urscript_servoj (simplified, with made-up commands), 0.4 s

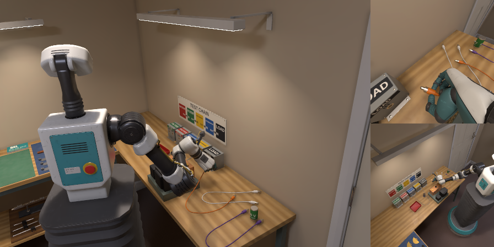R joints 0 31 90 -3 -85 147, 397 -535 90, 57 -14 -81, -62 -72 -31, 3, tips 18 34 106, 18 58 108, 7 45 63, -10 43 56, -22 42 51. Torso joints 458. Base. Camera -981 -287 997, 91 -9 -41, -12 -99 -6
servoj([0.0040, 0.5368, 1.5650, -0.0491, -1.4884, 2.5666])
rq_move(248)
set_thumb([0.018, 0.034, 0.106])
set_index([0.018, 0.058, 0.108])
set_middle([0.007, 0.045, 0.063])
set_ring([-0.010, 0.043, 0.056])
set_little([-0.022, 0.042, 0.051])
set_torso([0.458])
set_base([0.000, 0.000, 0.0000])

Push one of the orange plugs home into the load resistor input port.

servoj([0.3163, 0.4365, 1.2967, 0.0341, -1.4937, 2.6532])
rq_move(255)
set_thumb([0.019, 0.044, 0.101])
set_index([0.020, 0.047, 0.102])
set_ring([-0.010, 0.042, 0.056])
set_little([-0.022, 0.042, 0.050])
set_base([0.000, 0.000, 0.0004])
